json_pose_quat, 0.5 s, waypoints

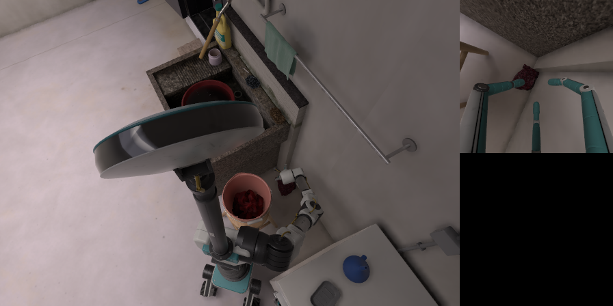R 673 -189 379, 41 3 -91, 59 -77 24, 60, tips 0 -36 199, 31 18 200, -31 18 200. Base. Camera -53 -150 2230, 39 19 -90, 27 -96 -9
{"arm": {"position": [0.673, -0.189, 0.379], "rotation": [0.056, 0.919, 0.335, 0.202], "gripper": 0.060, "thumb": [0.000, -0.036, 0.199], "index": [0.031, 0.018, 0.200], "middle": [-0.031, 0.018, 0.200]}, "base": [0.000, 0.000, 0.000]}

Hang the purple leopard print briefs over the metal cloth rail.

{"arm": {"position": [0.665, -0.188, 0.240], "rotation": [0.052, 0.920, 0.335, 0.195], "thumb": [0.000, -0.037, 0.199], "index": [0.032, 0.018, 0.199], "middle": [-0.032, 0.018, 0.199]}}
